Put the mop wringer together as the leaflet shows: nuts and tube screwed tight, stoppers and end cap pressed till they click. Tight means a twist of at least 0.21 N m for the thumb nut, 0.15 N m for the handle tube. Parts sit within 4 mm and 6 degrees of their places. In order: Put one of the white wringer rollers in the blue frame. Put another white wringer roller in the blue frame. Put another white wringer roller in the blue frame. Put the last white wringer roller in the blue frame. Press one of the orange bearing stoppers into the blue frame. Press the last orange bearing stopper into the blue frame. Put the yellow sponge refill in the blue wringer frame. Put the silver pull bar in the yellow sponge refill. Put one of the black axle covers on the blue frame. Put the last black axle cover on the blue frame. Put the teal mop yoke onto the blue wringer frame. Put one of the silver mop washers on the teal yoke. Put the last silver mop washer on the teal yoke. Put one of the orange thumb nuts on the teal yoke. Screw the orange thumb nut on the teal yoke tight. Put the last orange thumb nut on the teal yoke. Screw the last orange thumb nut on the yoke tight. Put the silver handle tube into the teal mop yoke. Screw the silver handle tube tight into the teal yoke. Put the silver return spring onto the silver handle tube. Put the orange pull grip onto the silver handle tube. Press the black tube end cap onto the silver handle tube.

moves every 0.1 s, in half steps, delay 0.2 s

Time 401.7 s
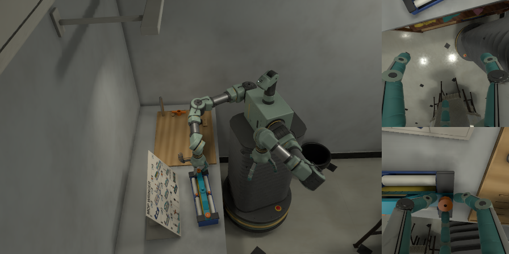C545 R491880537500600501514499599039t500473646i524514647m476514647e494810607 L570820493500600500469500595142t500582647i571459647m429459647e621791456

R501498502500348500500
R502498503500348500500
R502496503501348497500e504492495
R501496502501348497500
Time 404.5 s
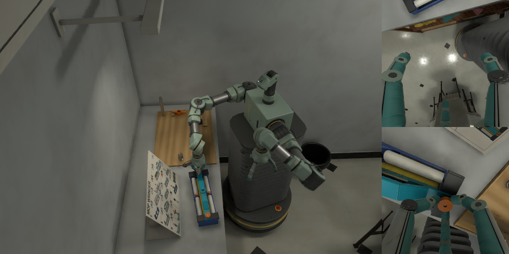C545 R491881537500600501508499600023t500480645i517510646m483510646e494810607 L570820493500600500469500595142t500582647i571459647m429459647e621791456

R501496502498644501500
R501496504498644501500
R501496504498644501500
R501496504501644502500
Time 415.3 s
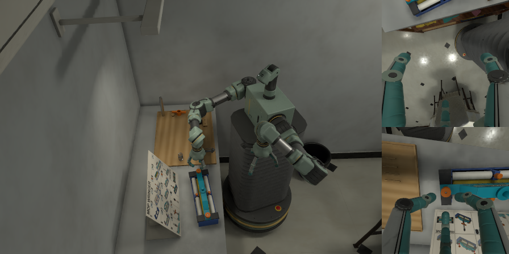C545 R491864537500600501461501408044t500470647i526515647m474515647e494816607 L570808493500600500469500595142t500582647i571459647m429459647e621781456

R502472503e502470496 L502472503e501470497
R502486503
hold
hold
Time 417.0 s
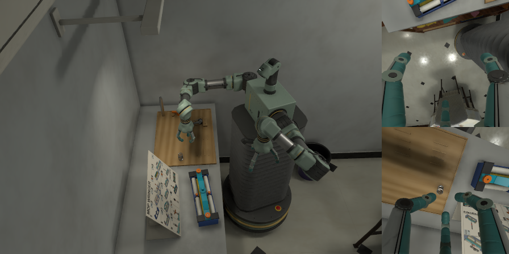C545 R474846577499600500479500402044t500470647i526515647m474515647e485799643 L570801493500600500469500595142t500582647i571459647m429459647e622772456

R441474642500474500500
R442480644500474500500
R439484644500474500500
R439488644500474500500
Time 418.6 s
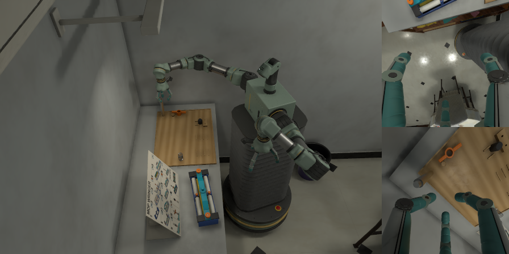C545 R432844672500600499534499406044t500470647i526515647m474515647e499789695 L570801493500600500469500595142t500582647i571459647m429459647e622772456

R475530564
R487522538501498502500
hold
hold
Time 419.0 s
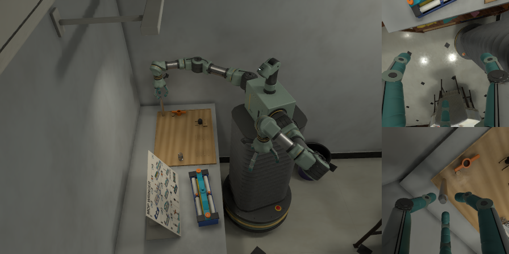C545 R426850688500600500539500408044t500470647i526515647m474515647e496792691 L570801493500600500469500595142t500582647i571459647m429459647e622772456

hold
hold
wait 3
R503498498
R504496495
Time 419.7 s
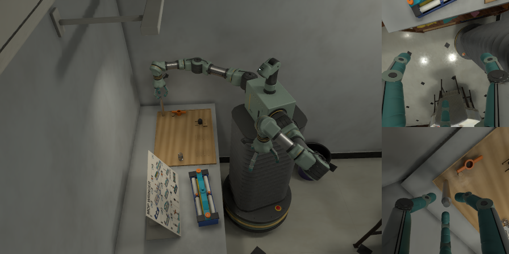C545 R425851688500600500539500408044t500470647i526515647m474515647e496792691 L570801493500600500469500595142t500582647i571459647m429459647e622772456

hold
R503496498
hold
hold
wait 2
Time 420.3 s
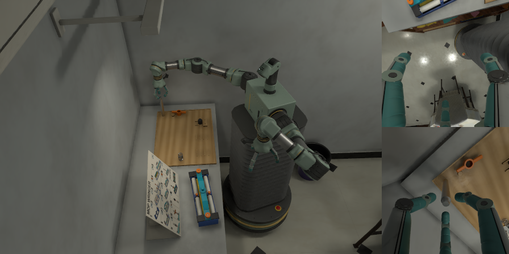C545 R425851688500600500539500408044t500470647i526515647m474515647e496792691 L570801493500600500469500595142t500582647i571459647m429459647e622772456

hold
R502520496
R501542490
R501554490
R500548493
R502530499
hold
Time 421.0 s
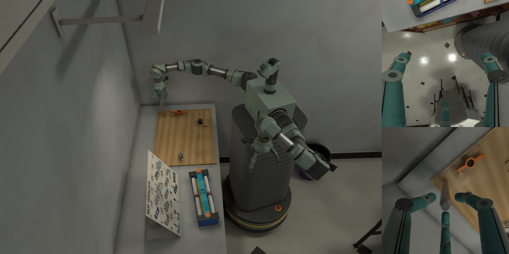C545 R425856686500600500539500408044t500470647i526515647m474515647e496795690 L570801493500600500469500595142t500582647i571459647m429459647e622772456

R504502499
Rt500505500i496498500m504497500
Rt500513500i489494500m510493500
Rt500513500m511494500
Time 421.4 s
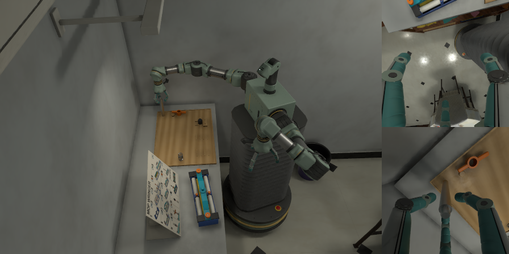C545 R425860686500600500539500408044t500470647i526515647m474515647e496798690 L570801493500600500469500595142t500582647i571459647m429459647e622772456

Rt500503499i497498499m503498499
Rt500507497i491495496m509495496
Rt500511495i486492493m514492493
Rt500514494i483490491m517490491
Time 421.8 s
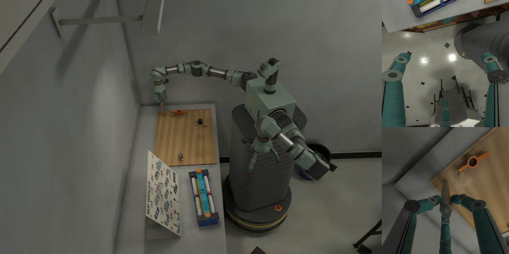C545 R425860686500600500539500408023t500482646i517510646m483510646e496798690 L570801493500600500469500595142t500582647i571459647m429459647e622772456

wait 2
R503492501
R503486501
R503476501
R504470499
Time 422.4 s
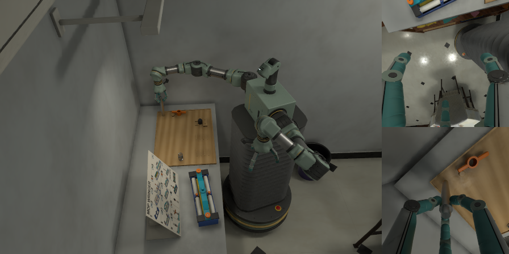C545 R425860686500600500539500408019t500483646i516509646m484509646e496797690 L570801493500600500469500595142t500582647i571459647m429459647e622772456

R504460499
R504452499
R503448501
R504448495
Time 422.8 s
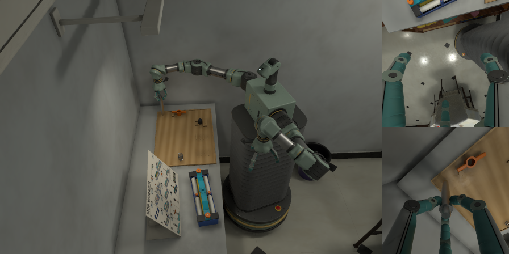C545 R425855686500600500539500408019t500483646i516509646m484509646e496796690 L570801493500600500469500595142t500582647i571459647m429459647e622772456

R514456471
R528464441
R544468411
R552466391
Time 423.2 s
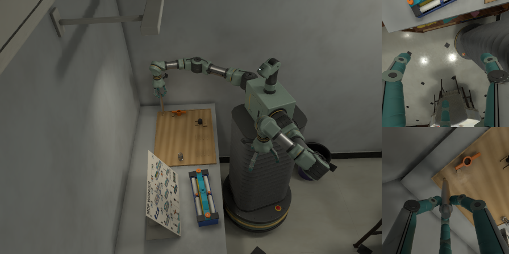C545 R426848684500600500539500408019t500483646i516509646m484509646e496791690 L570801493500600500469500595142t500582647i571459647m429459647e622772456

R556466379
R559464372
R557464369499500498500
R560464369
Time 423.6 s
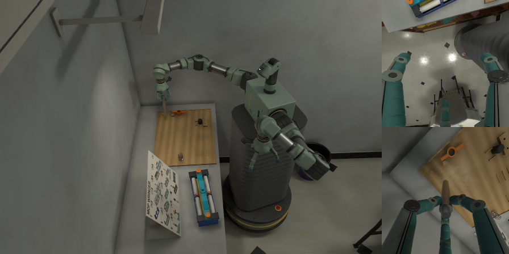C545 R435842663499600500539500408019t500483646i516509646m484509646e498788694 L570801493500600500469500595142t500582647i571459647m429459647e622772456

R558464370
R559464372
R557464373
R557466376
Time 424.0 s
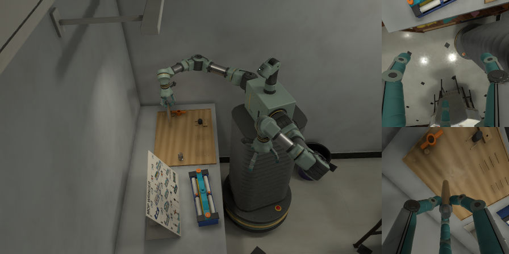C545 R443837643500600500539500408019t500483646i516509646m484509646e496786690 L570801493500600500469500595142t500582647i571459647m429459647e622772456

R552470384
R547478397
R538492420m516492492
R530506440
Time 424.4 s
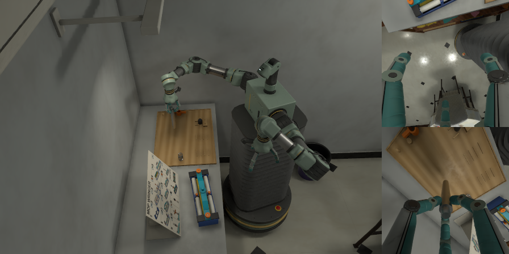C545 R452832622500600500539500408019t500483646i516509646m484509646e492784681 L570801493500600500469500595142t500582647i571459647m429459647e622772456

R518510466
hold
hold
hold
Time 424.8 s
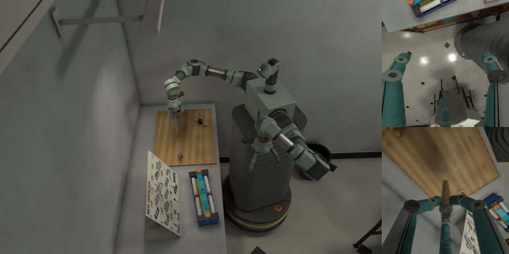C545 R456832612500600500539500408019t500483646i516509646m484509646e490784674 L570801493500600500469500595142t500582647i571459647m429459647e622772456

hold
hold
R502498503
R501498504
hold
hold
R502498503
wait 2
B500503500
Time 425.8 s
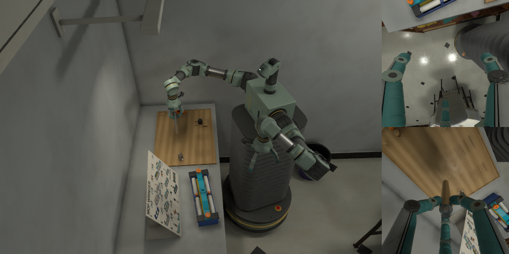C545 R456833612500600500539500408019t500483646i516509646m484509646e489785674 L570801493500600500469500595142t500582647i571459647m429459647e622772456

B501513500
B502527499
B503539499
Ri484492492 B503548499
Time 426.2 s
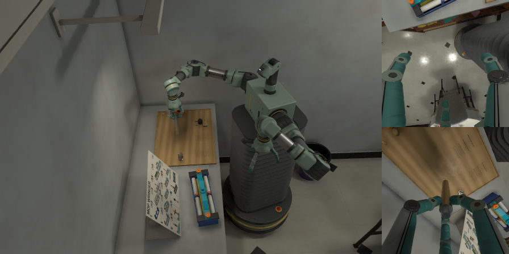C545 R457833609500600499539499408019t500483646i516509646m484509646e491785668 L570801490500600499469501595142t500582647i571459647m429459647e623772450

B504554500
B504554499
B504550499
B503542499
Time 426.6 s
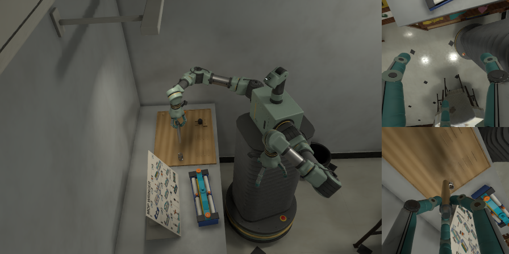C545 R463832585500600500539500408019t500484646i516509646m484509646e496785647 L576802465500600501469499595142t500582647i571459647m429459647e628772429

B502530500
B501516500
hold
hold
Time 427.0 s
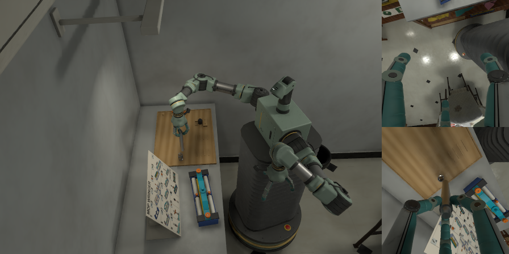C545 R466833572500600500538500408019t500484646i516509646m484509646e500785636 L579802452500600501470499595142t500582647i571459647m429459647e630772417

hold
hold
hold
hold
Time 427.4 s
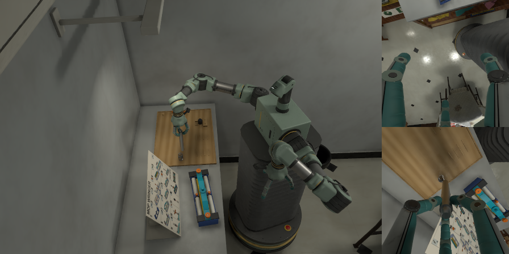C545 R466833574500600499538499408019t500484646i516509646m484509646e500785634 L579801454500600500470500595142t500582647i571459647m429459647e631772416

hold
hold
hold
hold
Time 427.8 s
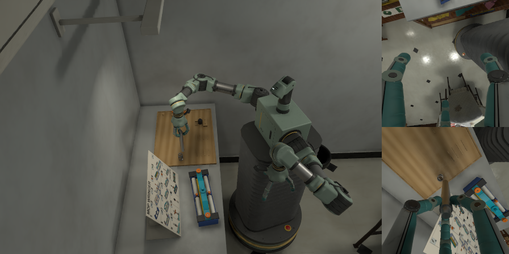C545 R466833572500600500538500408019t500484646i516509646m484509646e500785634 L579801452500600501470500595142t500582647i571459647m429459647e631772416

hold
hold
R508494487500480500500
R516492473500458500500
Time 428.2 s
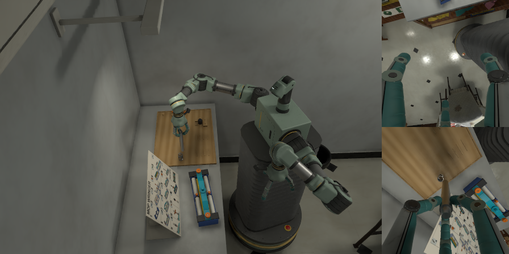C545 R466833573500600500538500408019t500484646i516509646m484509646e500785634 L579801453500600500470500595142t500582647i571459647m429459647e631772416

R523490458500436500500
R526488449500424500500
R529486442500414500500
R533486437500406500500
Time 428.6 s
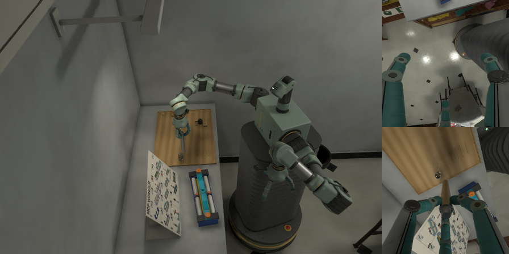C545 R468832568500600500560500420019t500484646i516509646m484509646e499783631 L579801453500600500470500595142t500582647i571459647m429459647e631772416

R535486434498398501500
R536484431498390501500
R536484431498384501500
R535484429500380500500
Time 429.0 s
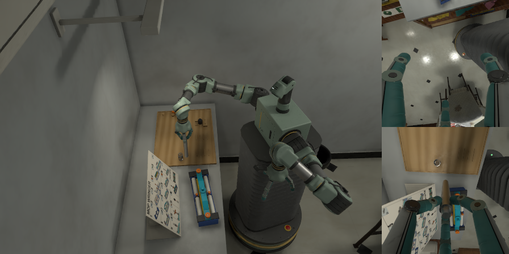C545 R473830557500600500593500464019t500484646i516509646m484509646e498779624 L579801453500600500470500595142t500582647i571459647m429459647e631772416

R536486431500378500500
R535486429500374500500
R536484431498372501500
R536484431498372501500
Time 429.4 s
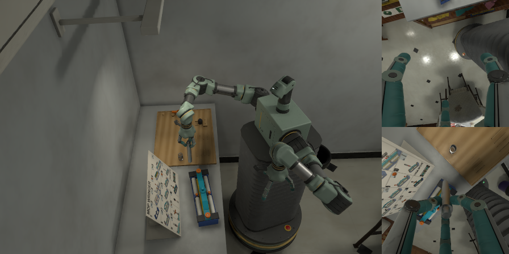C545 R480828543500600500591500542019t500484646i516509646m484509646e498773611 L579801453500600500470500595142t500582647i571459647m429459647e631772416

R536484431498372501500
R534484432500372500500
R536486431500374500500
R536484431500376500500
